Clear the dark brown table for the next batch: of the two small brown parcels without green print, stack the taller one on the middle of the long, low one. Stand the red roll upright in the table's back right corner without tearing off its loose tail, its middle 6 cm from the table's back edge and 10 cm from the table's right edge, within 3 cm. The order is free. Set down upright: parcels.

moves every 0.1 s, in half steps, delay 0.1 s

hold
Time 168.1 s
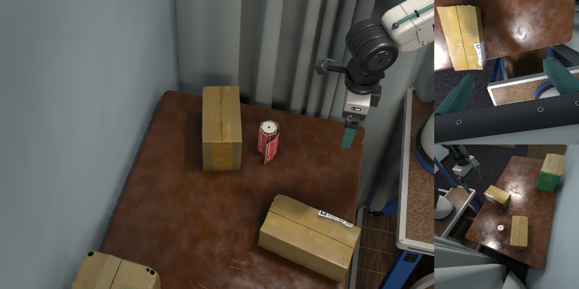C553 R577743448500600500524500597110

hold
R500500500
hold
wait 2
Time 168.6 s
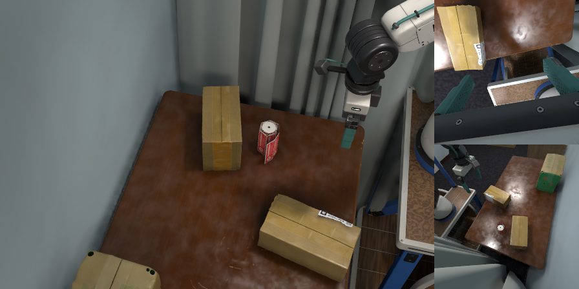C553 R577743448500600500524500597110

hold
hold
hold
hold
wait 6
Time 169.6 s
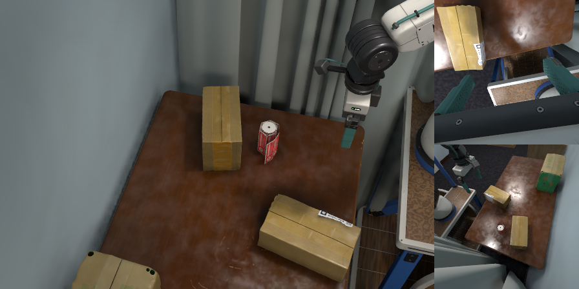C553 R577743448500600500524500597110

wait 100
R486500508500506500500
R471500518500514500500
R453504531500524500500
R441510541500532500500
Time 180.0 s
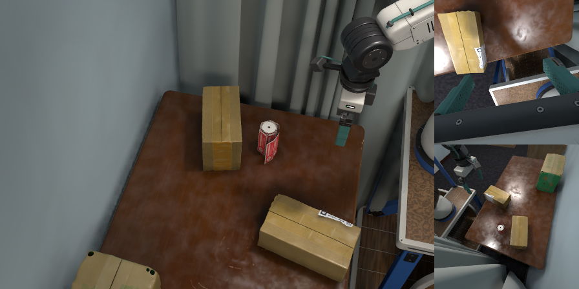C553 R573743451500600500531500595110

R431516545500534500500
R431520545500536500500
R431526545501536502500
R431528545501536502500
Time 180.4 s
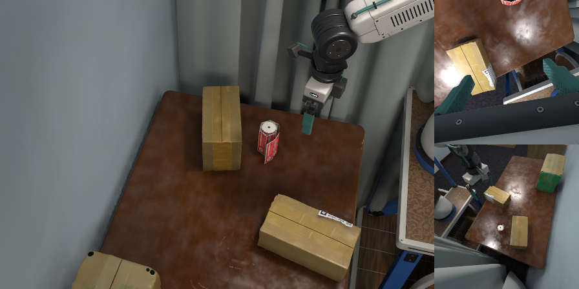C553 R558747460500600499556500583110

R431530545500536500500
R434532545502536499500
R433534544503536501500
R435536543501536502500
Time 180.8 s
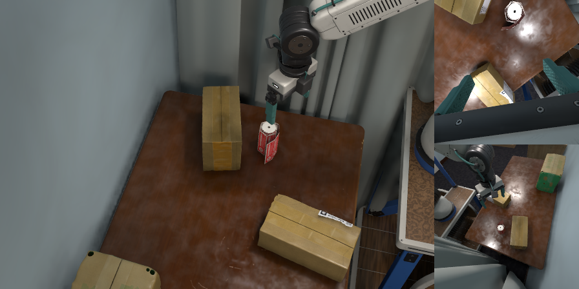C553 R540755472501600500579500561110

R435536543501536502500
R435536543501536502500
R435536543500536500500
R436536544500538500500
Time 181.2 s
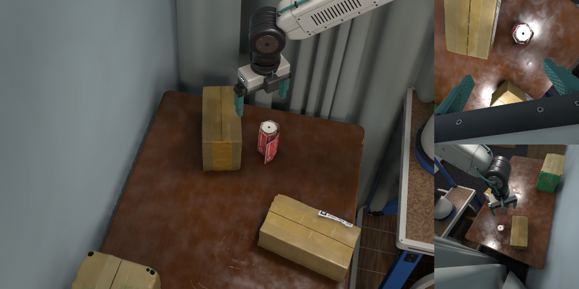C553 R528762480500600500592500540110

R435540543501536502500
R436542542501536502500
R443546537500534500500
R452550532500530500500
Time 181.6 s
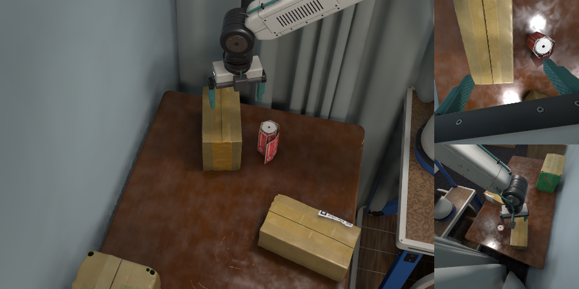C553 R513771490501600500599499513110

R468546520501518502500
R483536511501506502500
R493518504
hold
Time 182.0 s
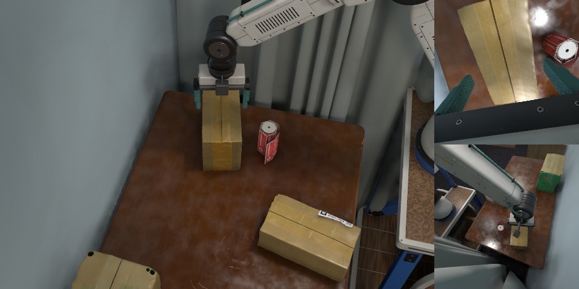C553 R507780493501600500600499501110

R500498500
hold
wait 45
R500506500
R502514499
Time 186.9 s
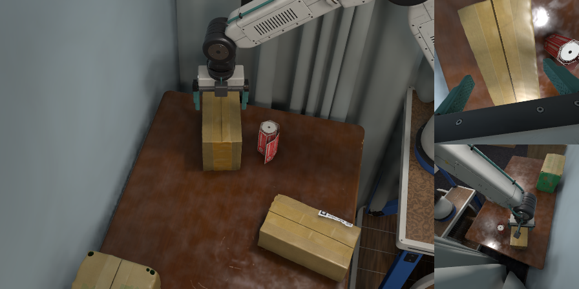C553 R507780494500600500600500501110

R502524499
R502532499500498500500
R502540499
R502546499
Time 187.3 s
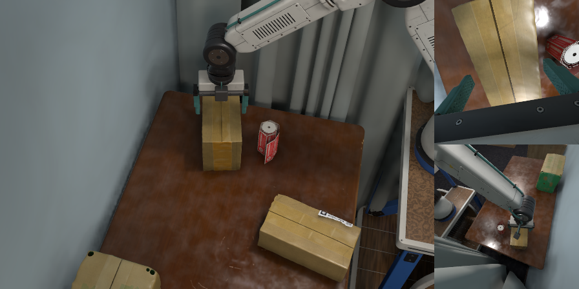C553 R507788493500600500600500502110

R500550500
R500550500
R500538500
R500524500500500500497
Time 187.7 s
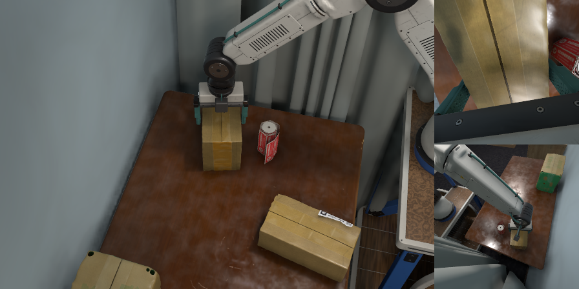C553 R507797493500600500600500502110

R500512500
R500506500
hold
R500502500500500500497
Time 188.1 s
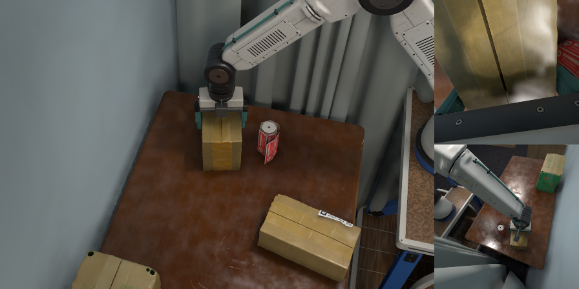C553 R507800493500600500600500502107

hold
R500500500500500500497
hold
R500500500500500500497
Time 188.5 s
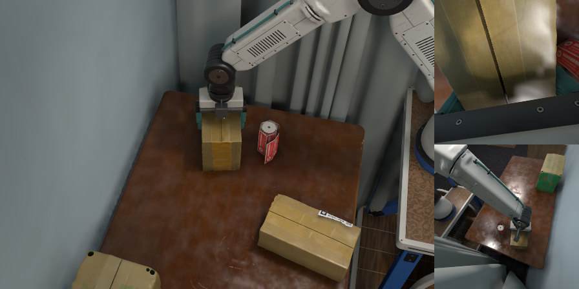C553 R507800493500600500600500502102

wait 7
R500490500
R500476500
R501450497
R503424493501498502500
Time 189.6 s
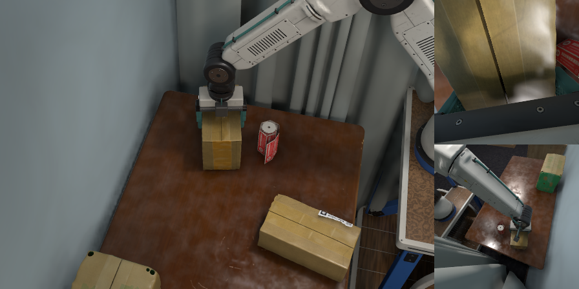C553 R507797493501600500600499502102

R513410483501488502500
R521408469500476500500
R532420449500470500497
R543438433500468500500
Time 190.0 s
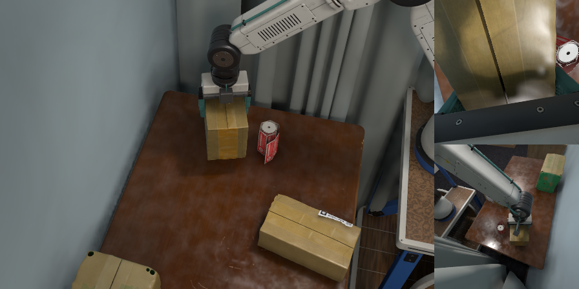C553 R511778488500600500599500515102

R550458422500468500500
R553472418499468498500
R556486416499468498500
R556494416500468500500
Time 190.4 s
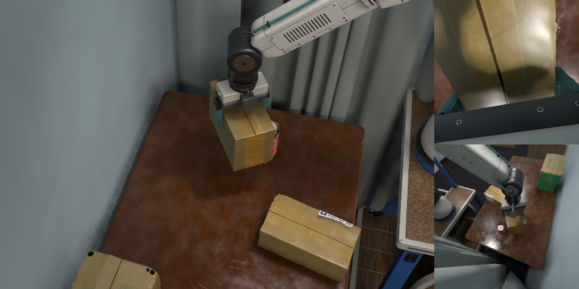C553 R522770471500600500592500539102

R557496413498468501500
R557498413498468501500
R557498413500468500500
R557498413499470498500
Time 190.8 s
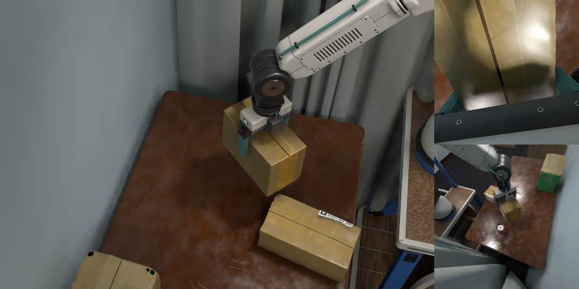C553 R536770449499600500578500563102

R557498413499470498500
R555498414500468500500
R555500414500468500500
R555502414499470498500
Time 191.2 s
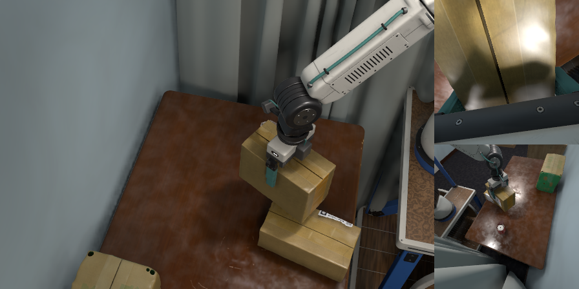C553 R548770432500600500563500578102

R554506417499472498500
R550514425500476500500
R533518447498486501500
R519518470
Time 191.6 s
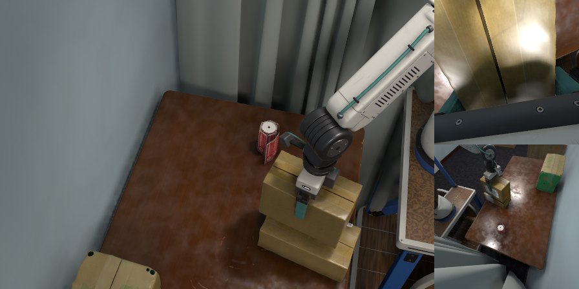C553 R559773415500600501546500589102

R508512486
hold
hold
hold
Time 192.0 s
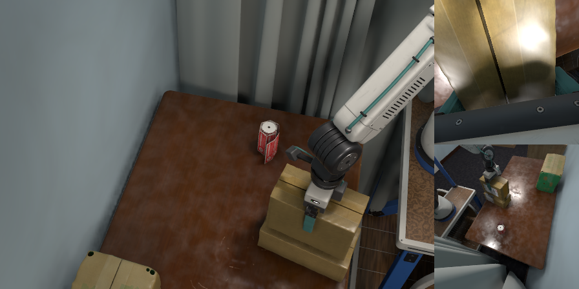C553 R560775412500600500545500589102

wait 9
R500506500
R500516500
R500518500
R501516502
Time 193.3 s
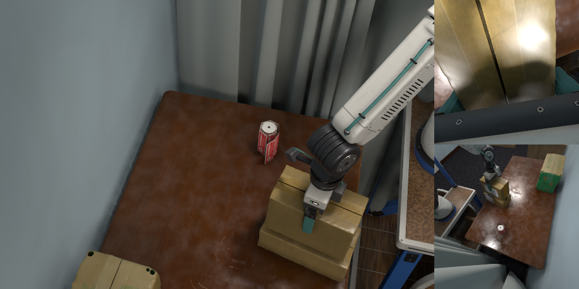C553 R560778412500600500545500589102

R500508500
R500500500
R500500500500500500500
hold
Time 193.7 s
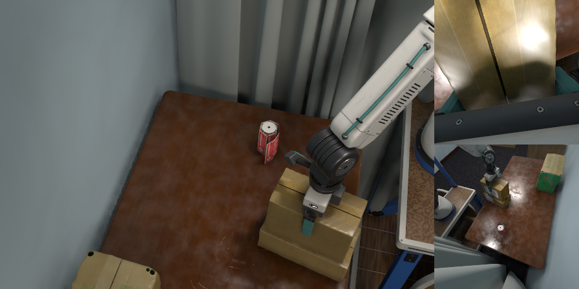C553 R560779413500600500545500589102

hold
hold
R500502500500500500508
hold
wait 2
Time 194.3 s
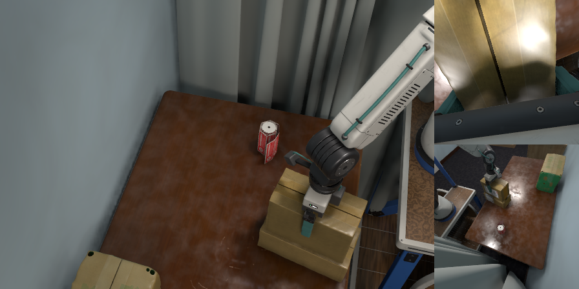C553 R560780413500600500546500589110

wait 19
R500496500
R500484500
R500466500
R500442500
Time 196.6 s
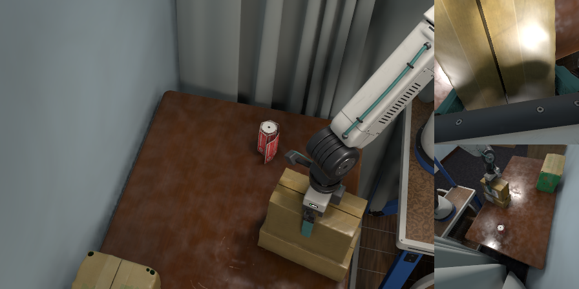C553 R560777412500600500545500589110

R501424502
R498416508
R494422520
R486446553500502500500
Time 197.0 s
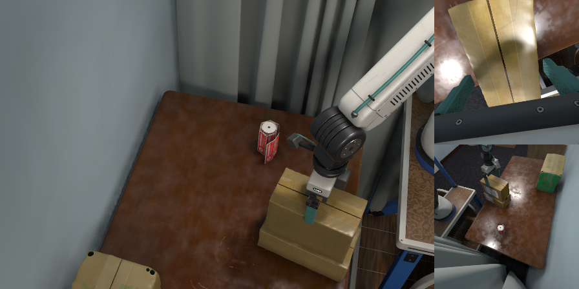C553 R560760414500600500545500589110

R476472587500504500492
R471496602500504500500
R473510604502504499480
R473522604502504499500
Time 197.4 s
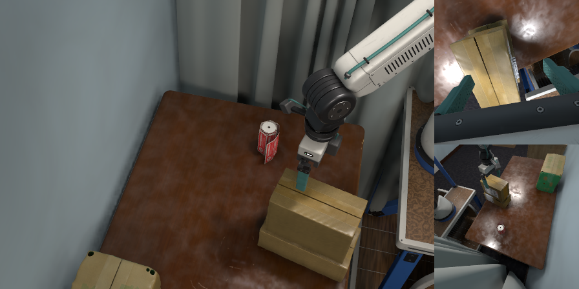C553 R555755433500600499548501588110

R471532602500504500469
R472540599501504502500
R473548597503504501497
R474554596
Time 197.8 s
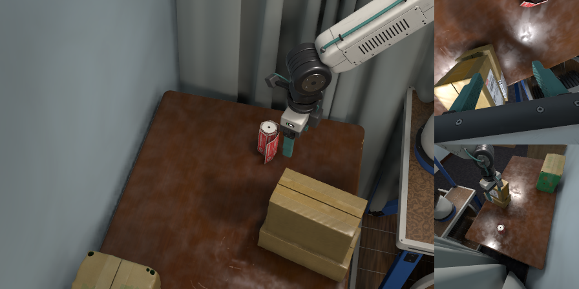C553 R549762455500600499550501586076

R475556593503502501500
R476558590501504502500
R475564588500504500500
R477568580502504499500
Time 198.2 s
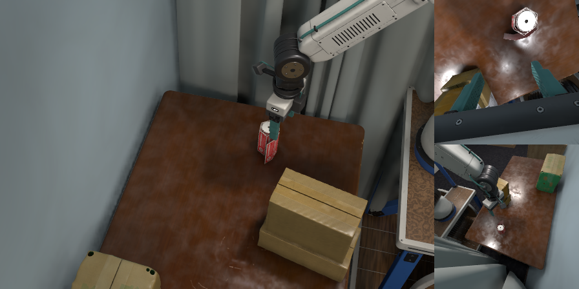C553 R542777478500600499553501585076

R481570568
R488560545501502502500
R494544525
R498524508
